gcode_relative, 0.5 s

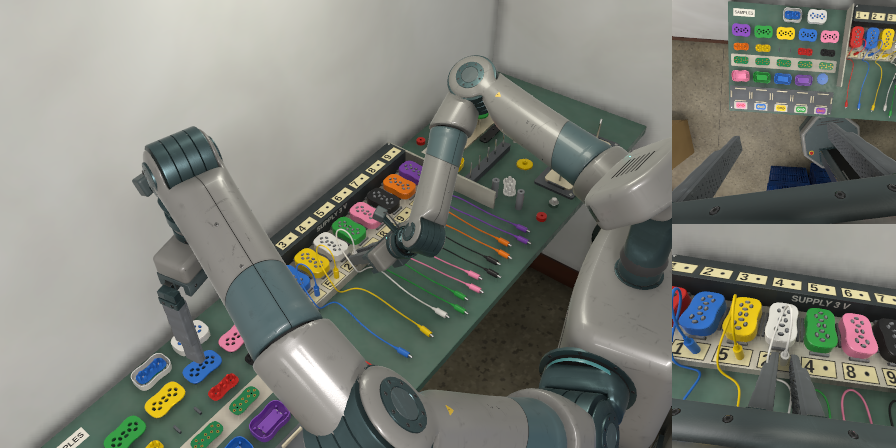R 631 -169 43, 69 -16 -70, -22 -98 0, 17. L 523 380 522, 0 0 -100, 0 -100 0, 128. Base. Camera 68 801 1264, 38 -60 -70, -88 -48 -7

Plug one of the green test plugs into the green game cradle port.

T1 G91 G1 X-6.2 Y0.3 Z6.5 A0.7 B4.1 C0.0 S24.5
